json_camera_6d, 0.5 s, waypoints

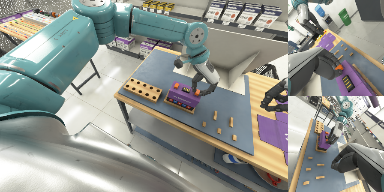R 374 32 305, 0 57 82, -45 -74 51, 0, tips 15 42 124, 17 54 125, 7 44 68. L 232 -21 435, 0 58 82, -86 -41 29, 11, tips 16 -34 124, 24 -61 125, 7 -60 125. Base. Camera 477, 0 -57 -82
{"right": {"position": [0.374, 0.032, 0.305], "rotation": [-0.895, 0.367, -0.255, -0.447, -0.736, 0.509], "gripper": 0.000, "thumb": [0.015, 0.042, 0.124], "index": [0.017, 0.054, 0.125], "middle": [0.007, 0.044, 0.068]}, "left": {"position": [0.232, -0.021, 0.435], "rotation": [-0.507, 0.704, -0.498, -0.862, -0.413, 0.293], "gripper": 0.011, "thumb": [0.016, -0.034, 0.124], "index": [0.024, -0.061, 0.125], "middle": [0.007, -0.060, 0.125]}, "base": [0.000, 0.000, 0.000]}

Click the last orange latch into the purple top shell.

{"right": {"position": [0.374, 0.032, 0.305], "rotation": [-0.895, 0.367, -0.255, -0.447, -0.736, 0.509], "gripper": 0.000, "thumb": [0.016, 0.045, 0.123], "index": [0.018, 0.051, 0.125], "middle": [0.007, 0.044, 0.067]}, "left": {"position": [0.232, -0.019, 0.440], "rotation": [-0.508, 0.703, -0.498, -0.862, -0.414, 0.294], "gripper": 0.000, "thumb": [0.016, -0.047, 0.120], "index": [0.023, -0.056, 0.123], "middle": [0.006, -0.054, 0.122]}, "base": [0.000, 0.000, 0.000]}
